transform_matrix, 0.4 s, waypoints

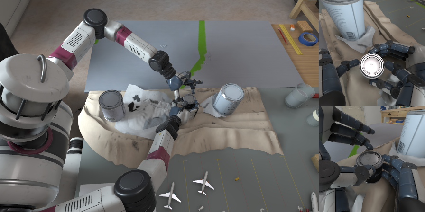R 778 289 37, 54 79 -29, 83 -56 0, 52, tips 0 -38 145, 23 32 147, 0 31 147, -23 30 147. L 784 300 66, 64 -44 -63, -56 -83 0, 57, tips 0 38 135, 23 -100 132, 0 -37 137, -23 -98 133. Camera 577 -227 841, 6 53 -85, 100 -6 4
right matrix: 0.163 0.827 0.538 0.778 0.238 -0.562 0.792 0.289 0.958 -0.001 -0.288 0.037; gripper: 0.052; thumb: 0.000 -0.038 0.145; index: 0.023 0.032 0.147; middle: 0.000 0.031 0.147; ring: -0.023 0.030 0.147
left matrix: 0.522 -0.563 0.641 0.784 -0.355 -0.826 -0.437 0.300 0.776 0.001 -0.631 0.066; gripper: 0.057; thumb: 0.000 0.038 0.135; index: 0.023 -0.100 0.132; middle: 0.000 -0.037 0.137; ring: -0.023 -0.098 0.133

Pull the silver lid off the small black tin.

right matrix: 0.162 0.827 0.538 0.778 0.237 -0.562 0.792 0.289 0.958 -0.001 -0.287 0.037; gripper: 0.037; thumb: 0.000 -0.012 0.138; index: 0.023 0.017 0.144; middle: 0.000 0.018 0.144; ring: -0.023 0.017 0.144
left matrix: 0.521 -0.564 0.641 0.784 -0.355 -0.826 -0.438 0.300 0.776 0.001 -0.631 0.066; gripper: 0.048; thumb: 0.000 0.034 0.130; index: 0.023 -0.103 0.129; middle: 0.000 -0.032 0.131; ring: -0.023 -0.103 0.129
